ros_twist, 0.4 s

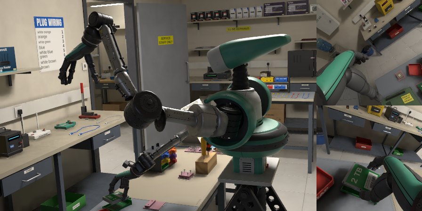R 576 -6 53, 22 28 -94, 92 -37 11, 64, tips 15 8 124, 23 86 125, 6 87 125, -10 43 56, -22 42 51. L 483 331 624, 0 0 -100, -100 1 0, 96, tips 15 12 123, 21 -106 124, 4 -106 125, -13 -107 122, -28 -104 102. Base. Camera -290 1462 763, 39 -90 -18, -92 -39 -6

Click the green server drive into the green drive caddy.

right_twist: {linear: {x: -0.005, y: -0.003, z: -0.055}, angular: {x: 0.02, y: -0.02, z: 0.01}}
right_gripper: {position: 0.049}
right_thumb: {thumb_x: 0.000, thumb_y: 0.000, thumb_z: 0.000}
right_index: {index_x: 0.000, index_y: 0.000, index_z: 0.000}
right_middle: {middle_x: 0.000, middle_y: 0.000, middle_z: 0.000}
right_ring: {ring_x: 0.000, ring_y: 0.000, ring_z: 0.000}
right_little: {little_x: 0.000, little_y: 0.000, little_z: 0.000}
left_twist: {linear: {x: 0.000, y: 0.000, z: 0.000}, angular: {x: 0.00, y: 0.00, z: 0.00}}
left_gripper: {position: 0.096}
left_thumb: {thumb_x: 0.000, thumb_y: 0.000, thumb_z: 0.000}
left_index: {index_x: 0.000, index_y: 0.000, index_z: 0.000}
left_middle: {middle_x: 0.000, middle_y: 0.000, middle_z: 0.000}
left_ring: {ring_x: 0.000, ring_y: 0.000, ring_z: 0.000}
left_little: {little_x: 0.000, little_y: 0.000, little_z: 0.000}
cmd_vel: {linear: {x: 0.000, y: 0.000}, angular: {z: 0.000}}
